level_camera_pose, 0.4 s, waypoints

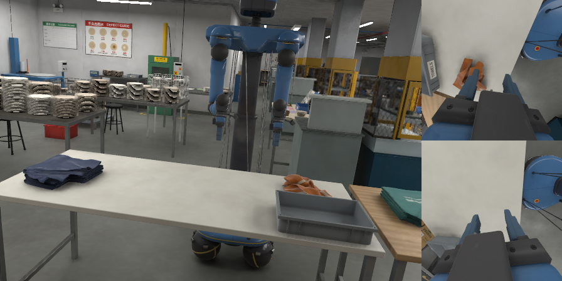R 85 471 1884, -2 98 -21, 10 21 97, 56. L 413 471 1851, -2 98 -20, 9 20 97, 56. Base. Camera 687, 2 25 97, 100 -8 0
R521618721498598479510521597056 L603618713498598480509520597056 B500500500

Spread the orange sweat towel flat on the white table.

B517611494
